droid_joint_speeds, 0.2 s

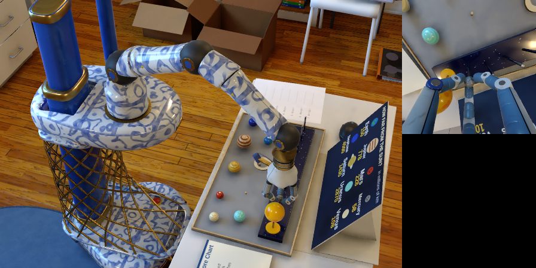R joints 17 55 -3 65 4 59 -59, 647 -188 97, 0 1 -100, 79 62 1, 18, tips 0 -17 147, 16 9 147, -14 8 147. Torso joints 518. Camera 782 -1259 1378, -24 68 -69, 95 31 -3

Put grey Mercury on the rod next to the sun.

[0.00, -0.09, 0.00, 0.02, -0.01, 0.07, 0.00, 0.85, 0.000, -0.011, -0.003, 0.005, 0.005, -0.001, -0.009, 0.006, -0.003, 0.000]
